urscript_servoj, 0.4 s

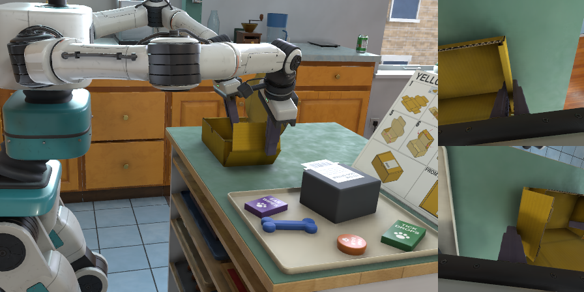R joints 98 42 -98 80 -70 70 -147, 568 -173 65, 11 36 -93, -6 93 36, 0. L joints 105 23 -111 90 -91 70 -108, 552 99 27, 27 3 -96, -8 100 0, 9. Torso joints 336. Base. Camera 187 -1207 433, 22 92 -32, 97 -22 6
servoj([1.7085, 0.7326, -1.7145, 1.3987, -1.2228, 1.2272, -2.5741]) # right
rq_move(255) # right
servoj([1.8269, 0.3976, -1.9377, 1.5738, -1.5939, 1.2224, -1.8794]) # left
rq_move(237) # left
set_torso([0.336])
set_base([0.000, 0.000, 0.0000])

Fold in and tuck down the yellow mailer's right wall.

servoj([1.6870, 0.7464, -1.6940, 1.3937, -1.1949, 1.2081, -2.5992]) # right
rq_move(254) # right
servoj([1.8183, 0.3945, -1.9397, 1.5695, -1.5945, 1.2135, -1.8798]) # left
rq_move(243) # left
set_base([0.000, 0.000, -0.0004])
